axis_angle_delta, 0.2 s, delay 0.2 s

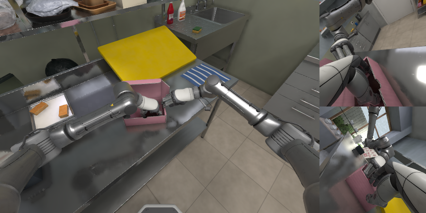R 632 -44 918, 23 58 -78, -32 81 50, 30, tips 15 28 134, 26 74 136, 7 73 136, -10 44 71. L 590 44 879, 21 3 -98, -10 100 1, 39, tips 12 -11 134, 16 -87 135, 7 -47 74, -11 -44 66. Base. Head 0 49. Camera 133 -1 1479, 66 0 -75, 0 -100 0

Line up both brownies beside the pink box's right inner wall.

right position: 0.0 0.0 -0.4; rotation: -0.97 -0.10 -0.21 0.5; gripper: 2.8; thumb: 0.0 0.0 0.0; index: 0.0 -0.4 -0.1; middle: 0.0 0.0 0.0; ring: 0.0 0.0 0.0
left position: 0.5 -1.1 -0.3; rotation: -0.51 -0.41 0.75 1.0; gripper: 2.5; thumb: 0.0 -0.3 0.0; index: 0.0 0.3 0.0; middle: 0.0 0.0 0.0; ring: 0.0 0.0 0.0
base: 0.0 0.0 0.0
head: 0.2 0.0
